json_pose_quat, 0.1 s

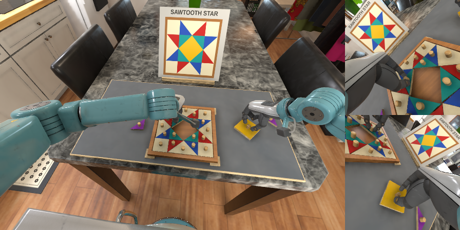R 484 -227 953, 0 0 -100, 82 57 0, 10, tips 15 29 124, 16 65 125, 6 44 74. L 476 39 957, 5 0 -100, -99 10 -5, 1, tips 15 -35 124, 16 -57 125, 7 -45 63. Base. Camera 124 10 1417, 62 8 -78, 13 -99 0
{"right": {"position": [0.484, -0.227, 0.953], "rotation": [0.003, -0.463, -0.886, -0.001], "gripper": 0.010, "thumb": [0.015, 0.029, 0.124], "index": [0.016, 0.065, 0.125], "middle": [0.006, 0.044, 0.074]}, "left": {"position": [0.476, 0.039, 0.957], "rotation": [0.016, -0.669, 0.742, -0.017], "gripper": 0.001, "thumb": [0.015, -0.035, 0.124], "index": [0.016, -0.057, 0.125], "middle": [0.007, -0.045, 0.063]}, "base": [0.000, 0.000, 0.000]}

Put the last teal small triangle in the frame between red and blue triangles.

{"right": {"position": [0.484, -0.227, 0.949], "rotation": [0.002, -0.463, -0.886, -0.001], "thumb": [0.016, 0.030, 0.124], "index": [0.015, 0.065, 0.125]}, "left": {"position": [0.478, 0.042, 0.953], "rotation": [0.015, -0.669, 0.743, -0.018], "gripper": 0.000, "thumb": [0.016, -0.048, 0.120], "index": [0.018, -0.044, 0.120], "middle": [0.006, -0.045, 0.062]}}
